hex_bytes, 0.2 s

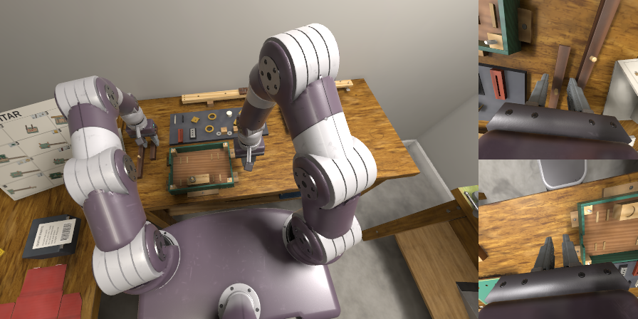R 32 669 355, 1 100 0, -99 1 -14, 20. L -371 739 480, 0 100 -1, -99 0 -14, 38. Base. Camera 778, 0 88 48, 100 0 0

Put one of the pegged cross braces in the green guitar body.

7FC801801800800800CA27FD7F688A800800800989800800800
